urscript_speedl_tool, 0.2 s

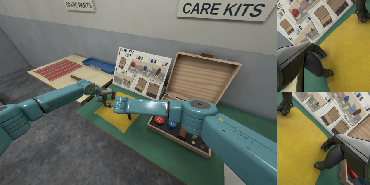R -31 521 374, 0 100 1, 51 -1 86, 55, tips 15 8 124, 24 78 126, 6 78 125. L -203 521 477, 0 100 1, -51 0 -86, 54, tips 15 -8 124, 24 -77 125, 6 -78 125. Base. Head 0 43. Camera 1336, 0 68 74, 100 0 0

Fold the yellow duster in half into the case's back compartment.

speedl(in_tool([0.003, 0.012, 0.005, 0.00, 0.00, 0.00]), a=5) # right
rq_move(124) # right
set_thumb([0.000, 0.000, 0.000]) # right
set_index([0.001, -0.018, 0.000]) # right
set_middle([0.001, -0.013, 0.000]) # right
speedl(in_tool([-0.002, -0.010, 0.000, 0.00, 0.00, 0.00]), a=5) # left
rq_move(125) # left
set_thumb([0.000, 0.000, 0.000]) # left
set_index([0.000, 0.019, 0.000]) # left
set_middle([0.000, 0.019, -0.001]) # left
set_base([0.000, 0.000, 0.00])
set_head([0.00, 0.00])
